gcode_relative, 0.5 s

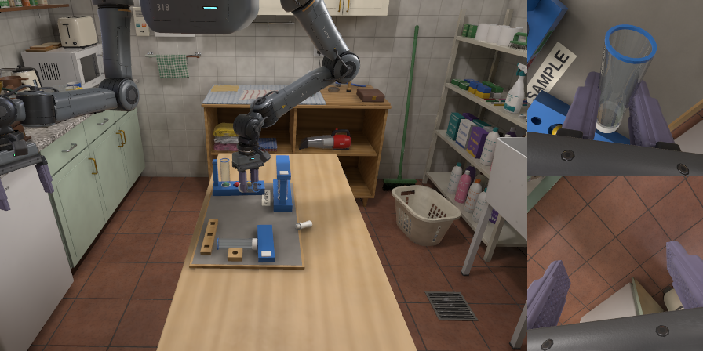R 475 -299 244, 8 12 -99, 94 -34 4, 94. L 69 155 102, 4 2 -100, 65 -76 1, 30. Base. Camera 1124 403 687, -88 -16 -45, -19 98 0

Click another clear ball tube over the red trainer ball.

T2 G91 G1 X-41.9 Y-13.9 Z9.9 A10.4 B-12.8 C-32.9 S0.3
